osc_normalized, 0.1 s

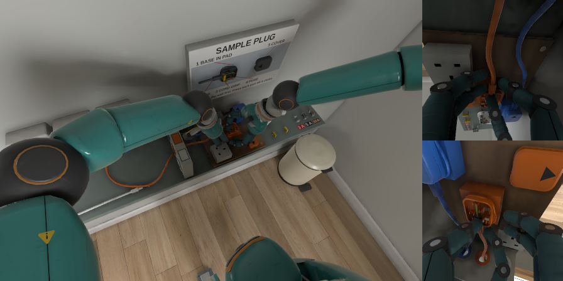R 500 -119 51, 20 41 -89, -95 -15 -29, 29, tips 0 -23 145, 12 23 146, -12 23 146. L 519 -76 50, 15 -35 -93, 99 11 12, 15, tips 0 17 146, 12 -15 147, -12 -16 147. Base. Camera 212 94 633, 43 -21 -88, -35 -93 5

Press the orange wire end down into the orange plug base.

[-0.003, -0.001, -0.011, 0.000, 0.000, 0.000, 0.43, 0.000, -0.007, -0.003, 0.000, 0.000, 0.000, 0.000, 0.000, 0.000, 0.000, 0.000, 0.000, 0.000, 0.000, 0.000, 0.75, 0.000, 0.000, 0.000, 0.000, 0.000, 0.000, 0.000, 0.000, 0.000, 0.000, 0.000, 0.000]
